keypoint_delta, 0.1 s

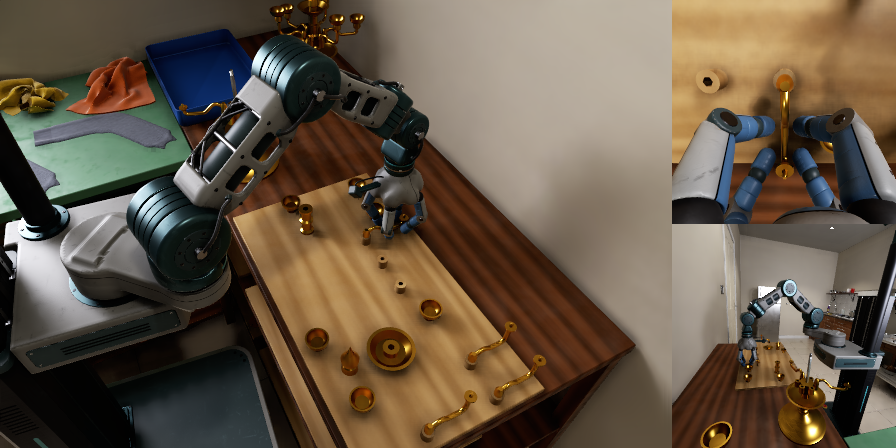R 118 815 780, 0 100 0, 32 0 95, 35, tips 0 -27 157, 27 0 157, 0 27 157, -27 0 157. Base. Camera 853, -1 72 69, 100 1 0

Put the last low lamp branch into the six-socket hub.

R500500500502500505498500493t500505500i495500500m500495500r505500500 B500500500
